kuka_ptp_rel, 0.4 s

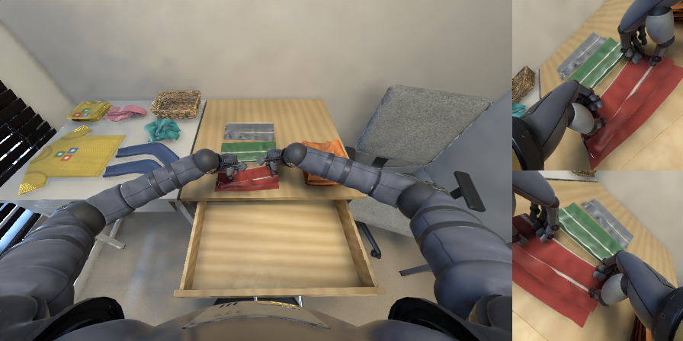R joints 57 31 -77 94 35 -59 55, 578 -60 826, -2 8 -100, 97 25 0, 21, tips 15 29 124, 21 65 125, 4 65 126, -12 65 122, -28 67 109. L joints 47 35 -67 101 31 -64 52, 554 91 827, -2 -8 -100, -97 22 0, 19, tips 15 -30 124, 21 -64 126, 3 -64 125, -12 -65 121, -28 -67 109. Torso joints 702. Base. Head 0 52. Camera 125 0 1406, 61 0 -79, 0 -100 0

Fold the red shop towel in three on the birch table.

R: PTP_REL {A1 -0.47, A2 -0.21, A3 -0.12, A4 -0.62, A5 -0.46, A6 0.60, A7 -0.02}
R: GRIP(20.6)
L: PTP_REL {A1 -0.47, A2 -0.17, A3 -0.13, A4 -0.69, A5 -0.45, A6 0.76, A7 -0.09}
L: SET_middle({middle_x 1.1, middle_y 0.2, middle_z -0.1})
